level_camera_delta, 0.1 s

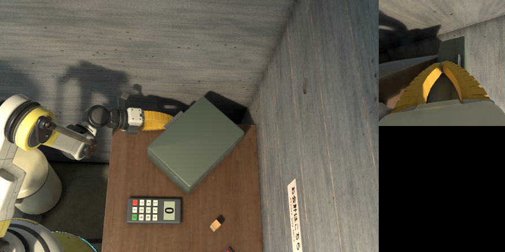R 42 1323 602, 91 39 15, 40 -92 1, 3. Camera 1361, 7 91 41, 100 -8 0

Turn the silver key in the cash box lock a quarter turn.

R501501500504500500497
